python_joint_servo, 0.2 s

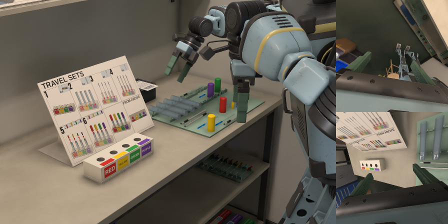R joints 81 79 -76 116 83 -52 66, 462 -343 222, 45 33 -83, -36 -78 -50, 110. L joints 117 76 -76 134 -66 108 -117, 280 324 381, 0 0 -100, 0 -100 0, 110. Torso joints 503. Base. Camera 385 1348 807, 5 -92 -40, -100 -6 1
right.servo_j([1.410, 1.375, -1.331, 2.029, 1.450, -0.916, 1.160])
right.gripper.move(0.110)
left.servo_j([2.043, 1.318, -1.325, 2.333, -1.151, 1.885, -2.051])
left.gripper.move(0.110)
torso.move(0.503)
base.move(0.000, 0.000, 0.000)

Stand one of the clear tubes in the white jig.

right.servo_j([1.423, 1.345, -1.354, 1.951, 1.475, -1.222, 1.187])
